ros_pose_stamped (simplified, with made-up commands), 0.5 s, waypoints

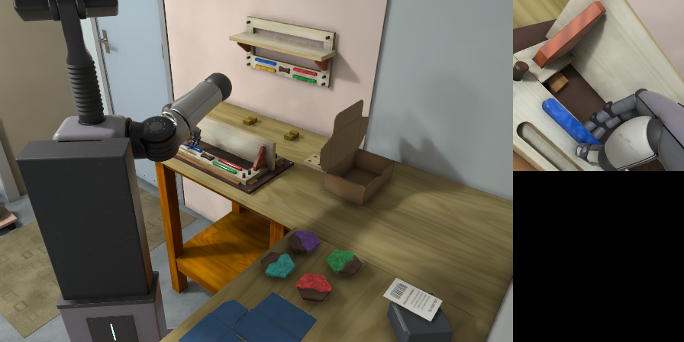R 543 -209 923, 1 3 -100, 68 -73 -1, 12, tips 13 25 105, 20 50 106, 5 51 105, -8 36 47. Base. Camera -967 -332 1728, 85 -8 -53, -9 -100 1
pose: {position: {x: 0.5431, y: -0.2086, z: 0.9228}, orientation: {x: -0.930, y: -0.366, z: -0.010, w: 0.010}}
gripper: {position: 0.0123}
thumb: {thumb_x: 0.0128, thumb_y: 0.0252, thumb_z: 0.1047}
index: {index_x: 0.0198, index_y: 0.0497, index_z: 0.1060}
middle: {middle_x: 0.0055, middle_y: 0.0505, middle_z: 0.1054}
ring: {ring_x: -0.0083, ring_y: 0.0357, ring_z: 0.0472}
base: {forward: 0.0000, left: 0.0000, turn_left: 0.000}

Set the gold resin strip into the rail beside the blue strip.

pose: {position: {x: 0.5578, y: -0.1949, z: 0.9937}, orientation: {x: -0.904, y: -0.427, z: -0.007, w: 0.006}}
gripper: {position: 0.0394}
thumb: {thumb_x: 0.0127, thumb_y: 0.0131, thumb_z: 0.1047}
index: {index_x: 0.0199, index_y: 0.0653, index_z: 0.1051}
middle: {middle_x: 0.0055, middle_y: 0.0658, middle_z: 0.1056}
ring: {ring_x: -0.0083, ring_y: 0.0337, ring_z: 0.0543}
base: {forward: 0.0001, left: 0.0000, turn_left: 0.000}
